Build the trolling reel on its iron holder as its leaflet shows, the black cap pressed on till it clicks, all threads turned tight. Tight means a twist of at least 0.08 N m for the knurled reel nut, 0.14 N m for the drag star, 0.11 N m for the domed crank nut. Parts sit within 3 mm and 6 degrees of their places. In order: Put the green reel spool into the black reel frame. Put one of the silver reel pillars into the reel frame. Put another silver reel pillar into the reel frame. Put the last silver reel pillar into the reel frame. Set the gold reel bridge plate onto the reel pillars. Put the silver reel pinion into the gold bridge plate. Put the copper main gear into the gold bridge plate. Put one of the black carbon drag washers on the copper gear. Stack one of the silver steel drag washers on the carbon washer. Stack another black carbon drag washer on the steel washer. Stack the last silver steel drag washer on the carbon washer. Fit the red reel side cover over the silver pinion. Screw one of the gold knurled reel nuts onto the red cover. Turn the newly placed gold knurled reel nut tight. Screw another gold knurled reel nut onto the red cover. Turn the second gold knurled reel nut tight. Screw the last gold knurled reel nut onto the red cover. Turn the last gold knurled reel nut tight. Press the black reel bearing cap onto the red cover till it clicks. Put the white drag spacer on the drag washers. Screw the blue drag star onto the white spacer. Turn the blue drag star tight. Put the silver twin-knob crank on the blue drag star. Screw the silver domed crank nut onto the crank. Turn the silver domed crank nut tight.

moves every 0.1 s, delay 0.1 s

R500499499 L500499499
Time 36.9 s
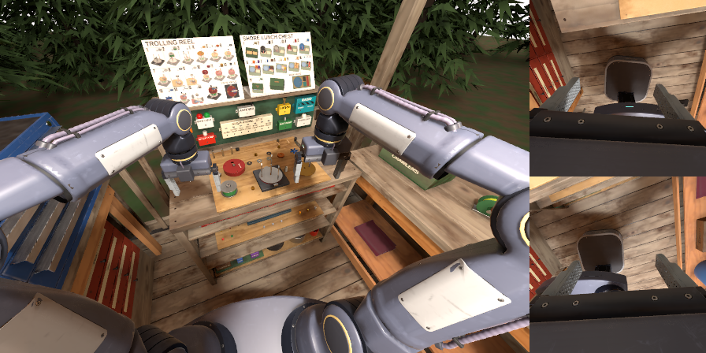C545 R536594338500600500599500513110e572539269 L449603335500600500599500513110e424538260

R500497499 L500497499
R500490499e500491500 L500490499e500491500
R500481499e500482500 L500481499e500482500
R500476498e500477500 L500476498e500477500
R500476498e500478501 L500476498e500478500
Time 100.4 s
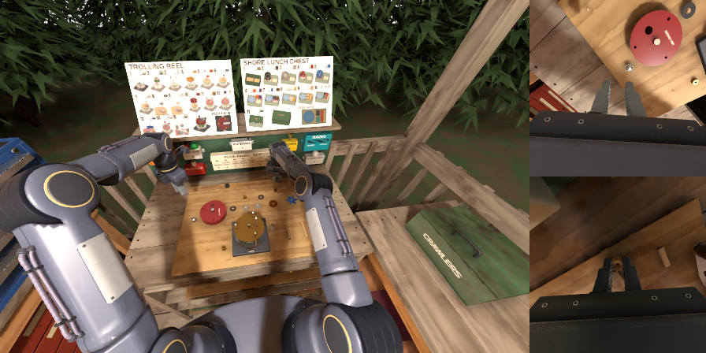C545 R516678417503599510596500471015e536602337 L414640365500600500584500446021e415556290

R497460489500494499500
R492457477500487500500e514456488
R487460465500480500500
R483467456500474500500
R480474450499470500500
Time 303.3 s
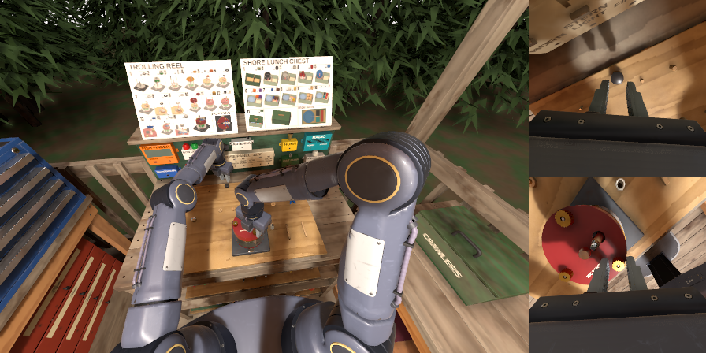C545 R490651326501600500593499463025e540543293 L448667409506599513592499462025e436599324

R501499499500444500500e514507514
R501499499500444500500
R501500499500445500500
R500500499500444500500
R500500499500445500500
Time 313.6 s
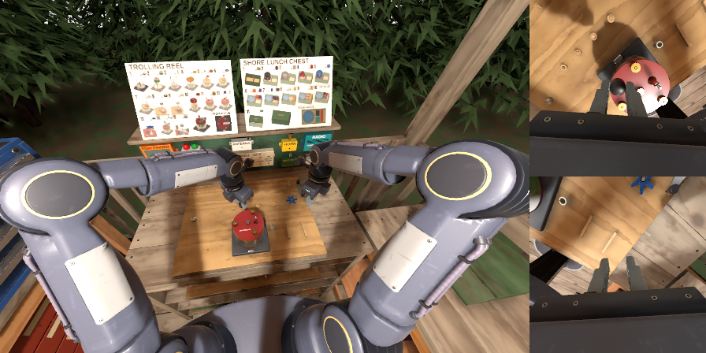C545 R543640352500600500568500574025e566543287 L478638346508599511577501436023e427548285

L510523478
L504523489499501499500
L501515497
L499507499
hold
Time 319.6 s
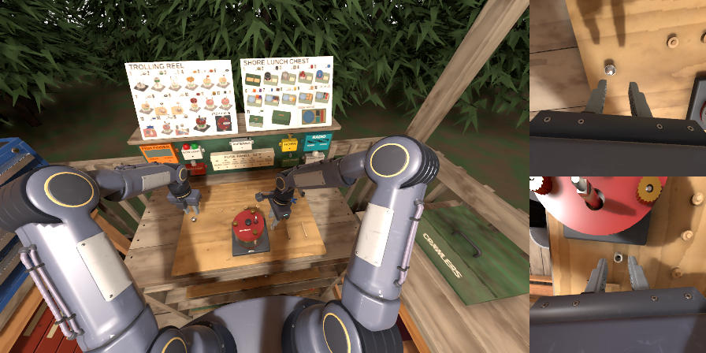C545 R507664346480598494470500595030e561555309 L419664356500600500600500495032e412560293

L494509501500498500500
hold
hold
hold
hold
hold
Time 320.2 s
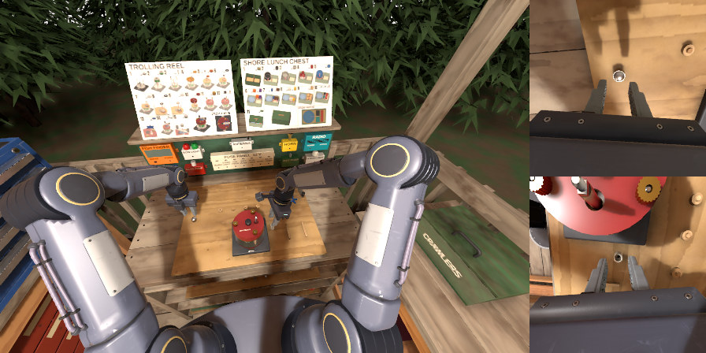C545 R507664347480598494470500595030e561555309 L418667357500600500600500496032e411561294

L502499499
hold
hold
hold
R501508499
R501517499
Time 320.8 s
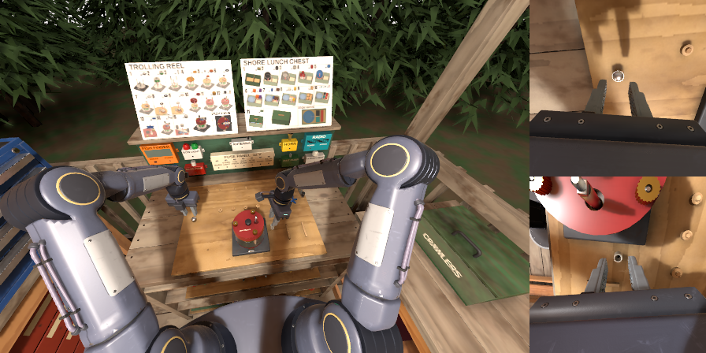C545 R507664347480598494470500595030e561556310 L418667357500600500600500496032e411561294

R501522499 L500499500
R500522499
R500517499
R500510499
R501504499
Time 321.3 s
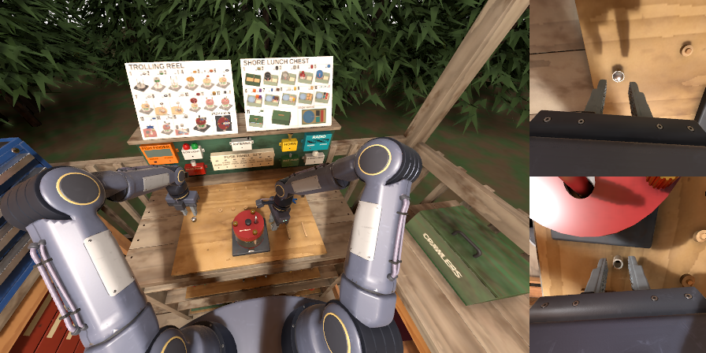C545 R507675346480598494470500595030e559560315 L418667357500600500600500496032e411561294

R501501499
hold
hold
R500499499500500500470
hold
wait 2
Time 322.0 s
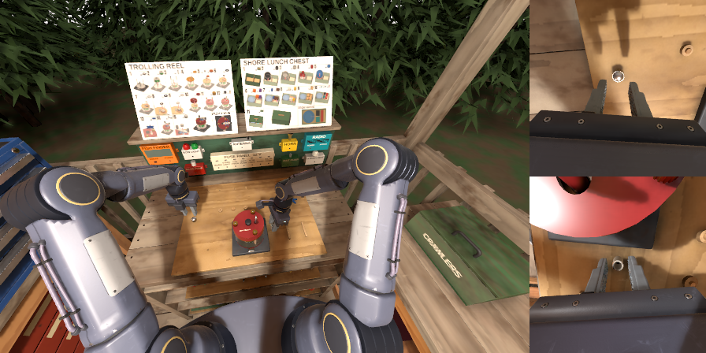C545 R507676346480598494470500595016e559561315 L418667357500600500600500496032e411561294

hold
hold
R501491499
R501476499
R500461499
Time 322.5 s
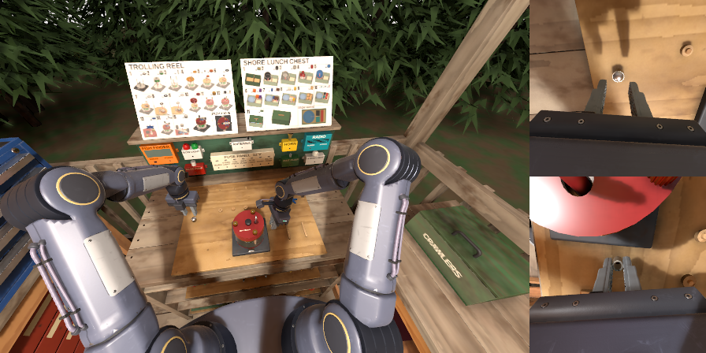C545 R507671346480598494470500595015e560558313 L418667357500600500600500496032e411561294

R500451499
R498447499500501500500
R496447497500503500500
R489450493499508500500
R480455488499515500500
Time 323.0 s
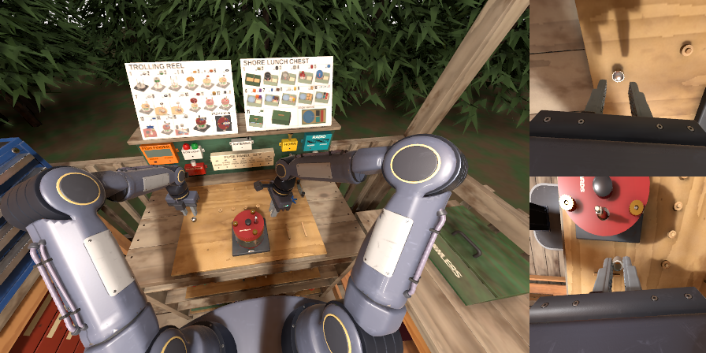C545 R505645346480598495475500597015e563548299 L418667357500600500600500496032e411561294

R471462484500522500500
R467473481500525500500
R472488483500522500500
R482502489500514500500
R493509495500506501500
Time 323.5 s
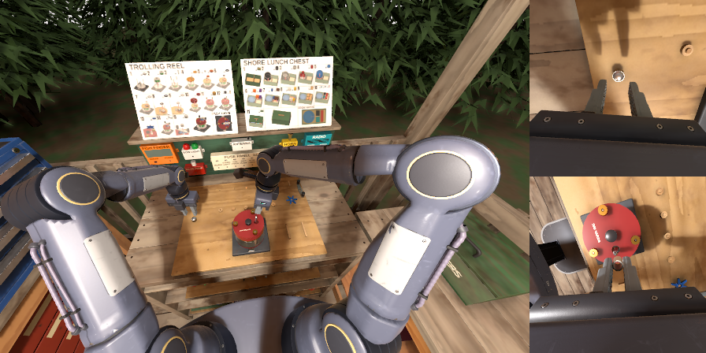C545 R491634338480598503511500599015e558543291 L418667357500600500600500496032e411561295

R498506498
hold
R501499499500500500500
hold
R501500499
R501501499
R501502499
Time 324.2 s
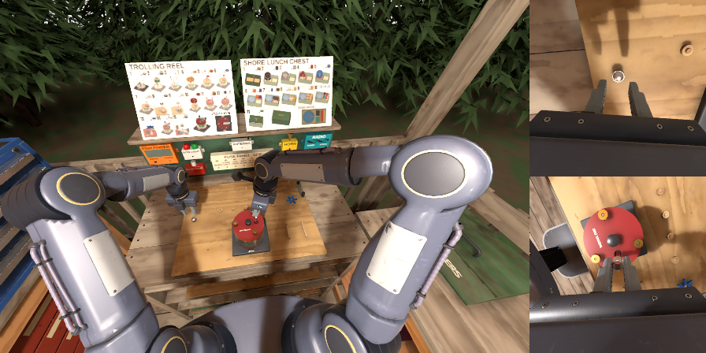C545 R491636338479598503513500599015e557543292 L418667357500600500600500496032e411561294

R501502499
R501502499
R500502499
R500503499
R500504499
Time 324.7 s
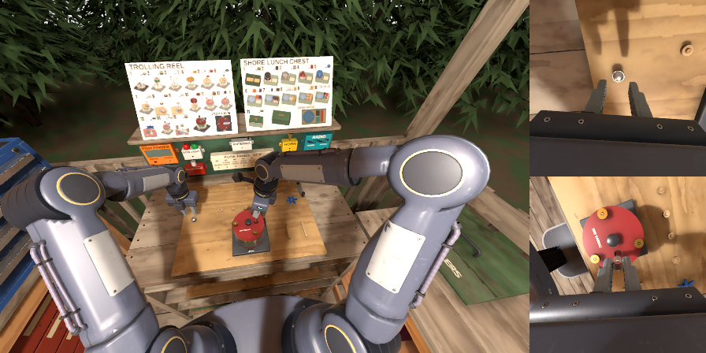C545 R491637338479598503513500599015e557543292 L418667357500600500600500496032e411561294

R501505499
R501506499
R501505499
R500505499
R500505499
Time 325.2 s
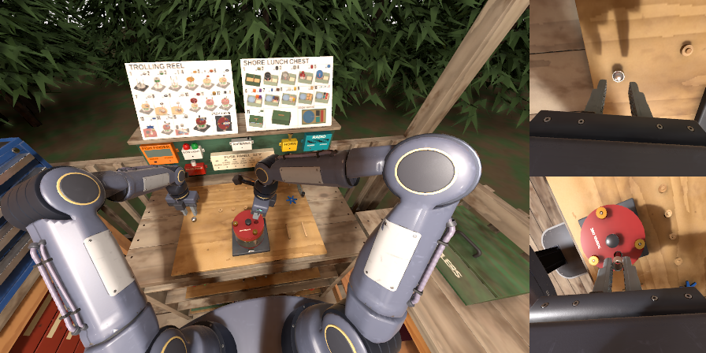C545 R491640338479598503513500599015e556544294 L418667357500600500600500496032e411561294

R501505499
R501505499
R501505499
R501505499
R500505499
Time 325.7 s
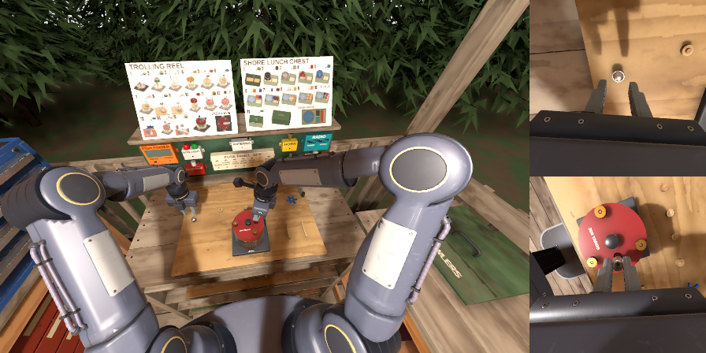C545 R491643338479598503513500599015e556545295 L418667357500600500600500496032e411561294

R500505499
R501505499
R501505499
R501505499
R501505499
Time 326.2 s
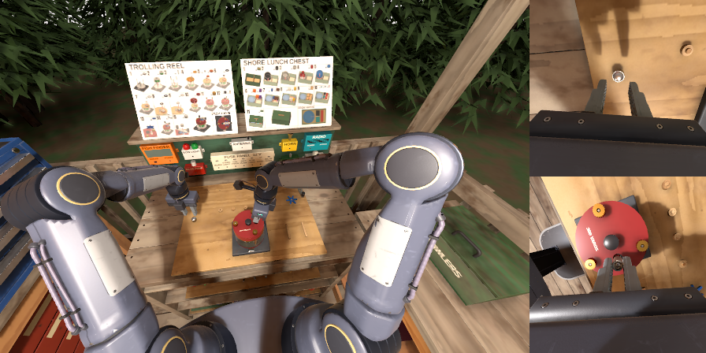C545 R491646338479598503513500599015e555545297 L418667357500600500600500496032e411561294

R501505499
R501505499
R501505499500500499500
R501505499
R501497499500500500500
